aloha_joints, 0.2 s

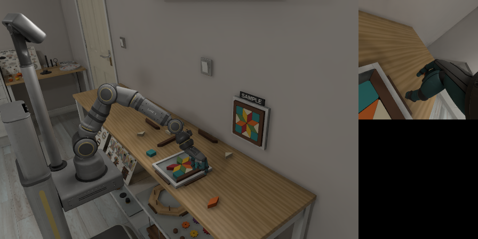R joints 11 28 -37 98 -11 26 44, 418 -375 64, 0 -3 -100, 26 -96 3, 30, tips 13 10 105, 13 68 105, 5 37 63. Torso joints 440. Base. Camera -152 -1101 764, 50 75 -44, 82 -57 -5
[0.191, 0.492, -0.637, 1.717, -0.199, 0.461, 0.770, 0.38, 0.013, 0.010, 0.105, 0.013, 0.068, 0.105, 0.005, 0.037, 0.063, 0.440, 0.000, 0.000, 0.000]

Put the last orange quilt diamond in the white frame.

[0.417, 0.589, -0.554, 1.556, -0.106, 0.472, 0.635, 0.38, 0.013, 0.009, 0.105, 0.013, 0.069, 0.105, 0.005, 0.037, 0.063, 0.440, 0.000, 0.000, 0.000]
